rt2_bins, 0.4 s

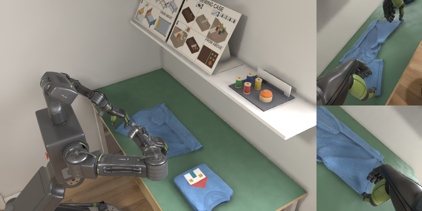R 442 -88 31, 1 1 -100, 100 0 1, 38, tips 15 20 124, 21 73 125, 4 73 125, -12 74 122, -28 75 109. L 352 215 32, 1 0 -100, -93 38 -1, 37, tips 15 -20 124, 21 -72 125, 4 -73 125, -12 -73 122, -27 -75 110. Base. Camera -30 -1229 1239, 32 74 -59, 90 -44 -6

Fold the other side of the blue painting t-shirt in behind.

0 127 128 117 128 128 128 155 128 128 128 128 128 128 128 128 128 128 128 128 128 128 128 127 128 118 128 128 128 156 128 128 128 128 128 128 128 128 128 128 128 128 128 128 128 128 128 128
